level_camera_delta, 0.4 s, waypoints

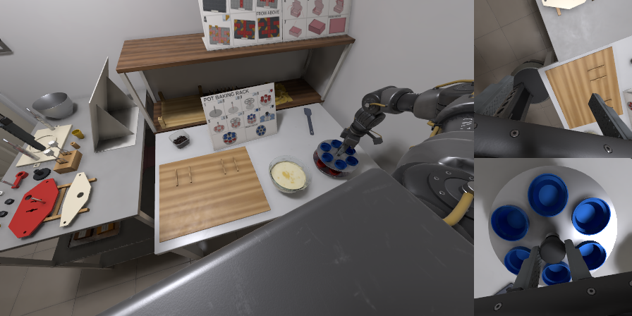R 521 629 504, 0 100 0, -56 0 -83, 34. L -449 265 166, 0 100 0, 31 0 95, 110. Base. Head -26 54. Camera 1507, 0 81 58, 100 0 0

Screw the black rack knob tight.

R500500499500606500491 L500500500500501500500 B500500500 E500497
